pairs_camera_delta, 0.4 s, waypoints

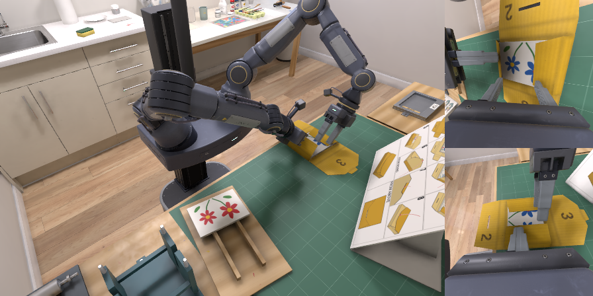R 279 -37 904, 63 21 75, 57 54 -63, 0. L 363 -30 899, -42 83 37, 77 10 63, 69. Base. Camera 637, -4 -74 -67

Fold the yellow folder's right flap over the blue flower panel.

R: position x=+11 y=+10 z=+19 rotation rx=+3.7 ry=+3.6 rz=-4.1 | L: position x=-2 y=+8 z=+3 rotation rx=+4.0 ry=+3.0 rz=-5.1 grip=+2 | base forward=+0 left=+0 turn_left=+0.0
